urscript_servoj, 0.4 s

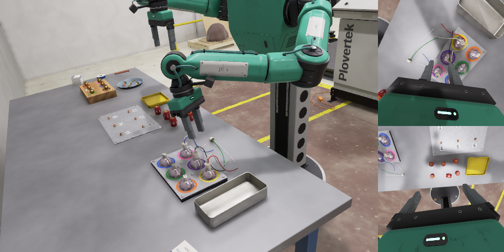R joints 107 20 -89 90 -74 97 -109, 577 -28 309, 0 0 -100, 0 -100 0, 110. L joints 73 34 -67 75 66 -109 145, 694 302 113, -8 20 -98, 94 35 0, 38. Torso joints 646. Camera 1097 952 537, -45 -76 -47, -82 56 -13
servoj([1.8730, 0.3539, -1.5529, 1.5772, -1.2875, 1.6889, -1.8988]) # right
rq_move(0) # right
servoj([1.2800, 0.6021, -1.1653, 1.3084, 1.1487, -1.9060, 2.5258]) # left
rq_move(167) # left
set_torso([0.646])

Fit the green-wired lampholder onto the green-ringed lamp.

servoj([1.8730, 0.3531, -1.5531, 1.5756, -1.2877, 1.6893, -1.8999]) # right
servoj([1.1862, 0.7430, -1.0623, 1.5351, 1.3172, -1.7412, 2.5175]) # left
